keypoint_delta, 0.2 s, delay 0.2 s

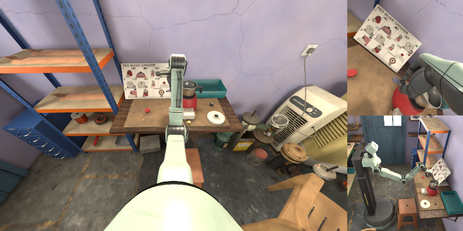R -15 439 679, 0 100 4, -11 -4 99, 5, tips 20 39 148, 21 73 149, 8 53 79, -13 50 71. Base. Head 0 46. Camera 665, 0 72 69, 100 0 0

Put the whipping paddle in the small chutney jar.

R592467544499501507503501496t500506498i501494499m500501497r500501497 B500500500 E499500
